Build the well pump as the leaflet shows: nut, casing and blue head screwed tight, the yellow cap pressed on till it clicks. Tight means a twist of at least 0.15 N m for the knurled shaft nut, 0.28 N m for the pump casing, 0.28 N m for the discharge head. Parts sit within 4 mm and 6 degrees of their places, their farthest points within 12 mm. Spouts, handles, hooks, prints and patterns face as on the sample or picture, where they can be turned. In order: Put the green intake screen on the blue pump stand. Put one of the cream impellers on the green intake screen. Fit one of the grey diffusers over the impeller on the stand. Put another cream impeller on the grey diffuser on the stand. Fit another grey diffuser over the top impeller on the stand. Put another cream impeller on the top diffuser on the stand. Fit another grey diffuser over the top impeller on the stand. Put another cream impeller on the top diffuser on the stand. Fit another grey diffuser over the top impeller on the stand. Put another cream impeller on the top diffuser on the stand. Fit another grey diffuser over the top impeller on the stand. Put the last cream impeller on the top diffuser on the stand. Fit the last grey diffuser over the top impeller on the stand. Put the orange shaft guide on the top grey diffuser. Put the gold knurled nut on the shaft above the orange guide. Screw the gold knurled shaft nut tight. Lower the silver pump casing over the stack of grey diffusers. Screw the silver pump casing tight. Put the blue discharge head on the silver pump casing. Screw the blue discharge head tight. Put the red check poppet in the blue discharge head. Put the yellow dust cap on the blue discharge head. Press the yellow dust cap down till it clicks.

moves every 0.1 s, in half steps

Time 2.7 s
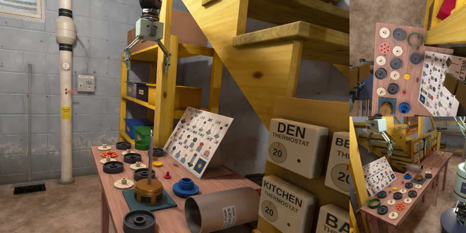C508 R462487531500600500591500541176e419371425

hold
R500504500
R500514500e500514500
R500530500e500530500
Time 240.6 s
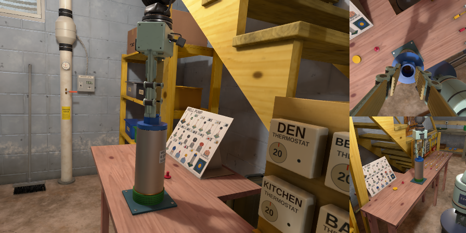C508 R482518418500600500472500404039e404373353

R500500500500584500500
R500500500500584500500
R500500500500582500500
R499500498500584500500
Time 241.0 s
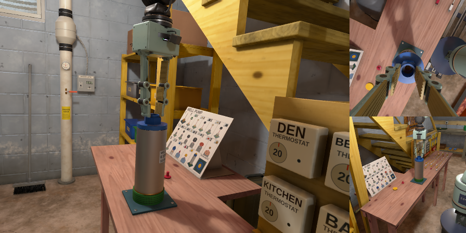C508 R482518419500600500422500437039e405373353

R499500498500584500500
R499500498500584500500
R499500498500584500500
R499500498500584500500
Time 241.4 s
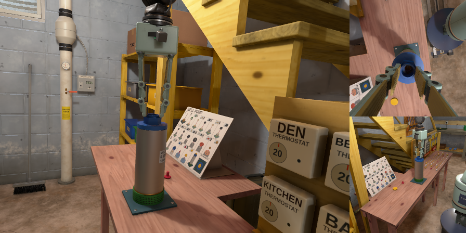C508 R482518419500600500401500487039e405373353

R499500498500584500500
R499500498500584500500
R499500498500580500500
R499500498500556500500
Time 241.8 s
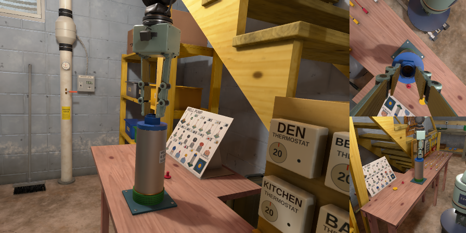C508 R482518419500600500415500552039e405373353

R499500498500524500500
hold
hold
R499500498500488500517
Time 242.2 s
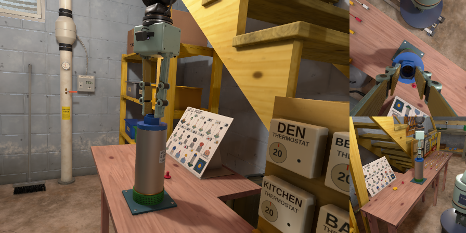C508 R482518418500600500421500561039e405373353

R499500498500472500500
R499500498500448500500
R500500500500426500500
R500500500500416500500
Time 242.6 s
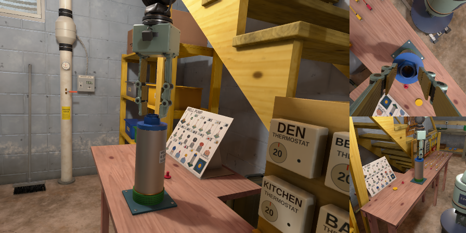C508 R482518418500600500405500531056e405373353

R500500500500416500500
R500500500500416500500
R500500500500416500500
R500500500500416500500
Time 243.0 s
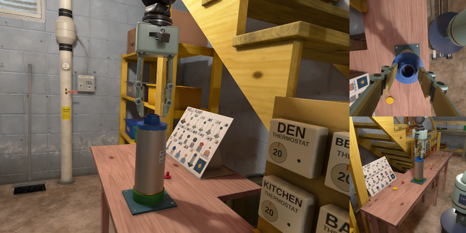C508 R482518418500600500405500470056e405373353

R500500500500416500500
R500500500500416500500
R500500500500416500500
R500500500500416500500
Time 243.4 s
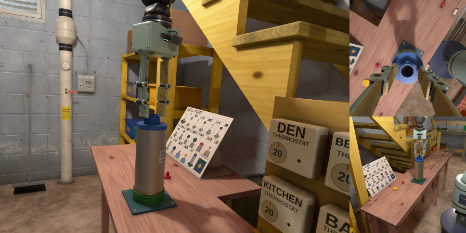C508 R482518418500600500440500420056e404373353

R501500502500416500500
R500500500500416500500
R500500500500416500500
R500500500500416500500
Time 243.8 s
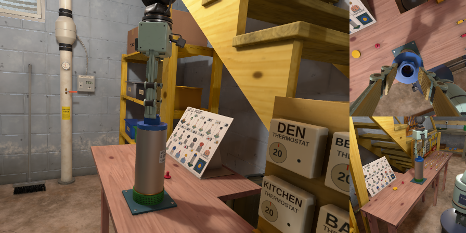C508 R482518418500600500497500400056e404373353

R500500500500416500500
R500500500500416500500
R500500500500416500500
R500500500500416500500
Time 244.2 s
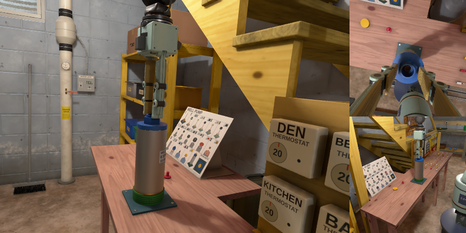C508 R482518418500600500556500417056e405373353

R500500500500416500500
R500500500499416498500
R500500500499416498500
R500500500500416500500
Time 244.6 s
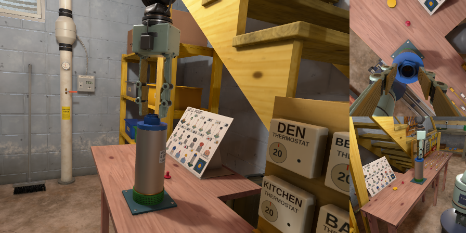C508 R482518418500600500593500464056e404373353

R500500500500416500500
R500500500500416500500
R500498500500416500500
R502500499500416500500
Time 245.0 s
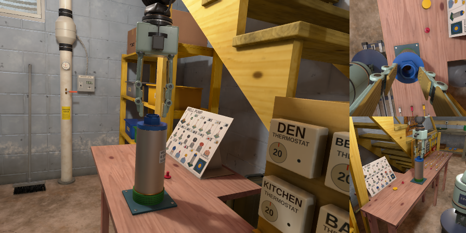C508 R482518418500600500597500525056e404373353

R500500500500416500500
R498500501500416500500
R500500500500416500500
R500500500500416500500
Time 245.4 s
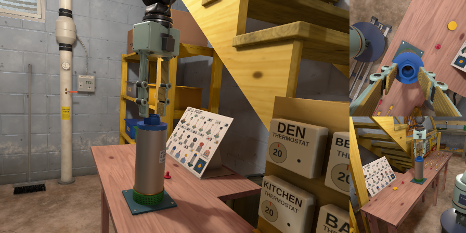C508 R482518418500600500564500577056e405373353

R500500500500416500500
R500500500499416498500
R500500500499416498500
R500500500500416500500
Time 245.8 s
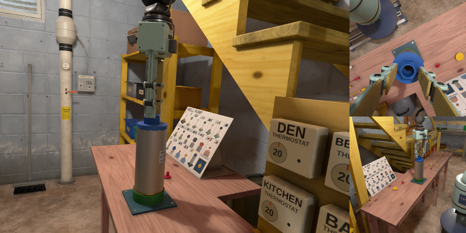C508 R482518418500600500508500600056e404373353

R500500500500418500472
R500500500500432500500
R500500500500452500500
R502500499500496500500
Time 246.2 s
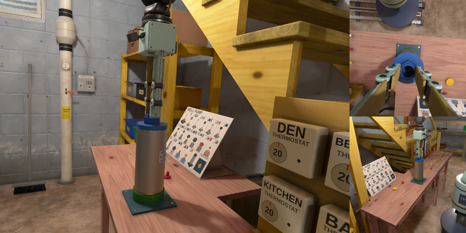C508 R482518418500600500459500591039e404373353

R500500500500546500500
R500500500500578500500
R500502500500586500500
R502502499500586500500
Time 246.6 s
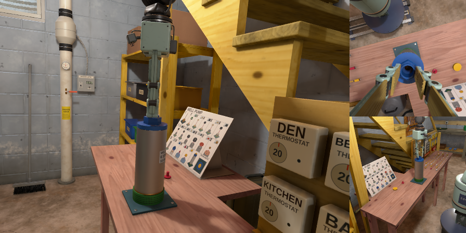C508 R482518418500600500503500600039e405373353

R502502499500586500500
R502502499500586500500
R502502499500586500500
R502502499500586500500
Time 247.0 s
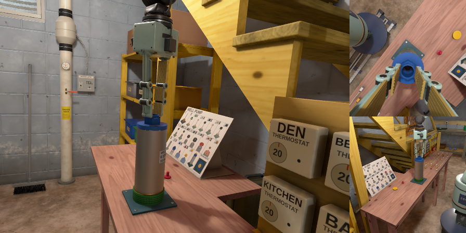C508 R482518419500600500561500579039e405373353

R501502497500584500500
R501500497500584500500
R499500498500584500500
R499500498500586500500
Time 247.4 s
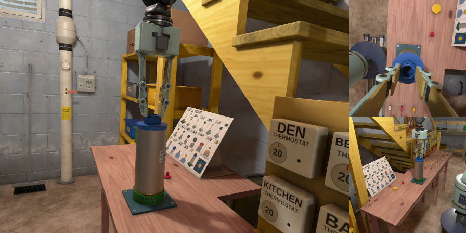C508 R482518419500600500596500529039e405373353

R499502498500586500500
R499502498500586500500
R499502498500586500500
R499502498500586500500
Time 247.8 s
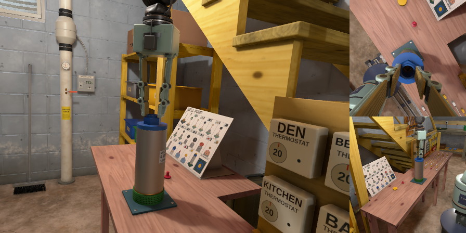C508 R482518419500600500594500467039e405373353

R499502498500584500500
R499502498500584500500
R499502498500586500500
R499502498500588500500
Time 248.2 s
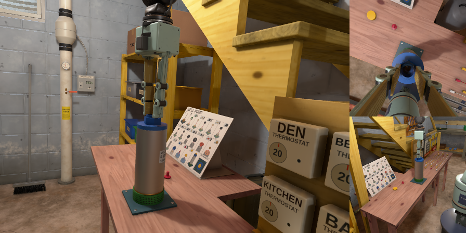C508 R482519419500600500558500419039e405373353

R499500498500588500500
R500500500500588500500
R500500500498590501500
R500502500500592500500
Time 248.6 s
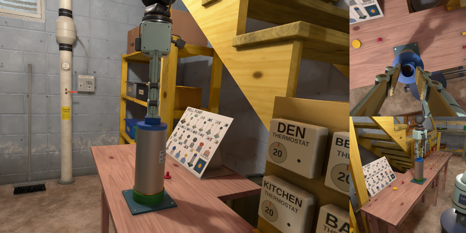C508 R482519418500600500501500400040e405373353

R500502500500590500500
R499502498500588500500
R500502500500592500500
R499502498502586499500
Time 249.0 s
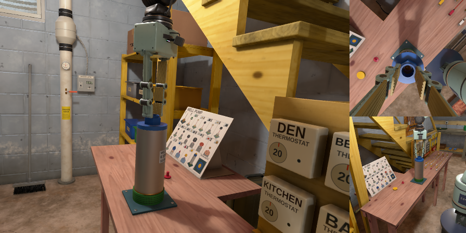C508 R482519419500600499442499418039e405373353

R499500498502554499500
R500500500500526500500
hold
hold
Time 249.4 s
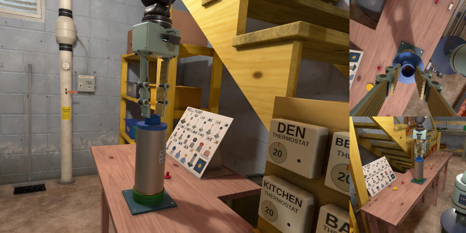C508 R482519419501600500426501433039e404373353

R499500498501526502500
R500500500501542502500
R500500500498534501500
hold
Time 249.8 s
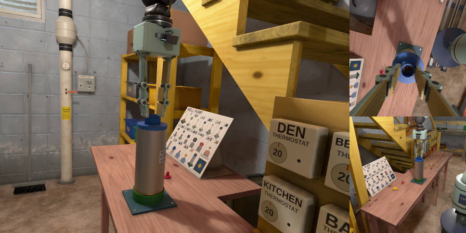C508 R482519418500600500415500447039e405373353

hold
R499500498
R499500498501506502500
R499500498500522500500
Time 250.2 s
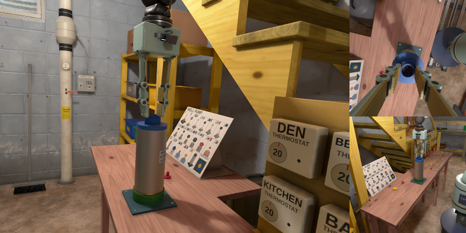C508 R482519419500600500414500449039e405373353

R499500498500538500500
R500500500500530500500
hold
hold
R500500500500506500518
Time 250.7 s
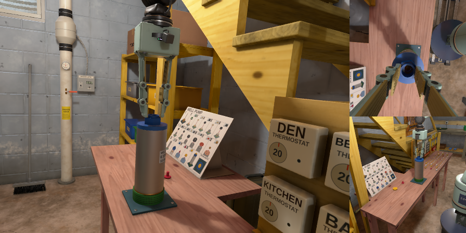C508 R482519418500600500407500462038e405373353

hold
hold
hold
R500500500500504500500
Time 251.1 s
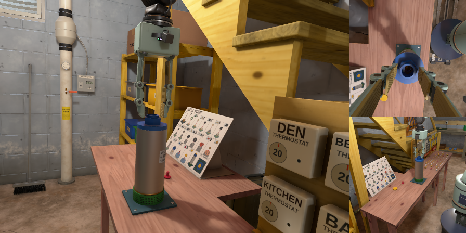C508 R482519418500600500407500464056e405373353

hold
hold
hold
R496478509
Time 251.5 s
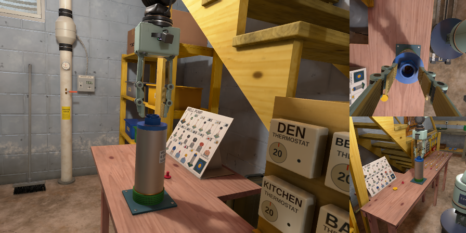C508 R482519419500600500406500465057e405373353

R491460525500498500500
R489468551500488500500
R495496571500472500474
R505516568499448503500
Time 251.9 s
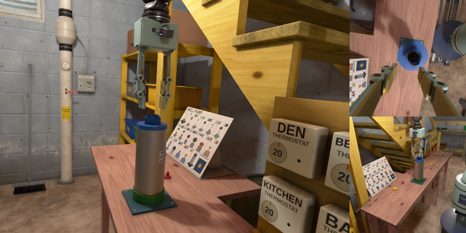C508 R480514430501600499412500452056e405374356

R514524552501428502500
R525532539503418501500
R527536538503414501500
R529538537503416501500
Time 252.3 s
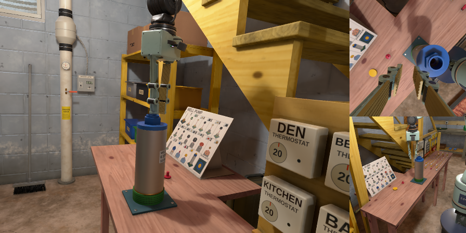C508 R485520438500600499454499411030e413377365

R528538535502416499500
R528538535502416499500
R525540534502416499500
R522544533502418499500
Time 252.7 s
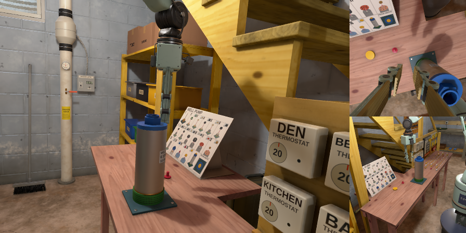C508 R491529445499600499513499401030e421381374

R521546532504424498500
R526566540504452498500
R527586547
R524602549
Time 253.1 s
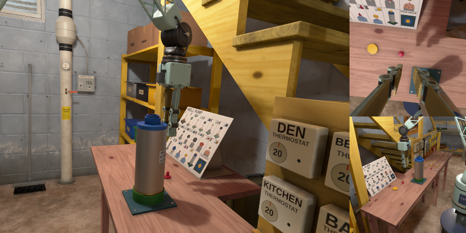C508 R496544454499600499542500409031e430387385

R519606544
R517604541
R515598537
R511574528
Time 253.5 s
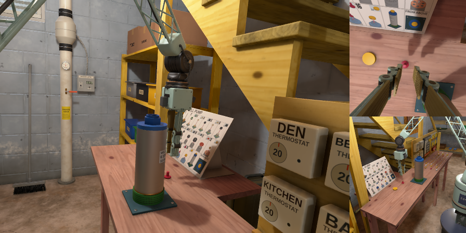C508 R500565462499600499541499409031e442397399

R506548520
R502520508
hold
hold
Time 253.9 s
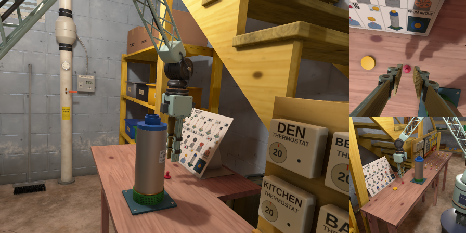C508 R500569464500600500541500409030e445400403

hold
R500500500500500500500
R497508499
R489522497
R483538493
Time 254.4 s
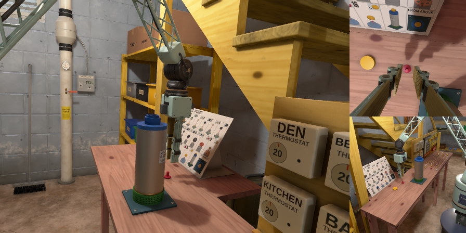C508 R499571464500600500541500409031e445401403

R482550492
R487550493
R494544497
R497526499
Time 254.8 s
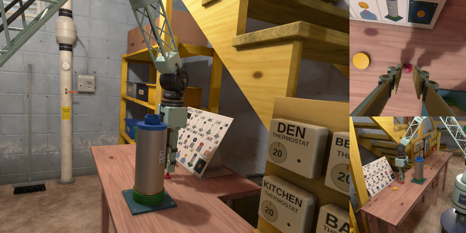C508 R496581463500600500541500409030e447404407

R500516500
hold
hold
R500500500500500500470
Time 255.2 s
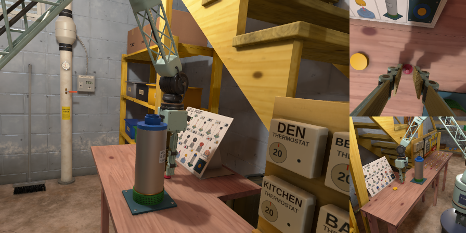C508 R496583463500600500541500409030e448405408

hold
R500500500
hold
hold
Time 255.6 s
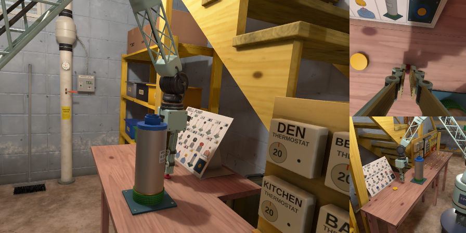C508 R496583463500600500541500409010e448405408

hold
hold
hold
R499472498
R497442495
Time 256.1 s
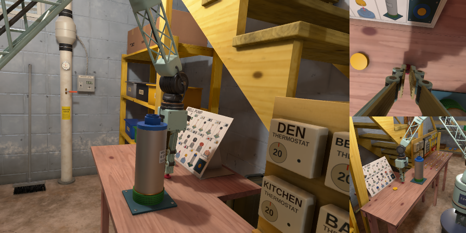C508 R496581463500600500541500409009e447404407

R493412479
R491404466
R485394456
R483394452
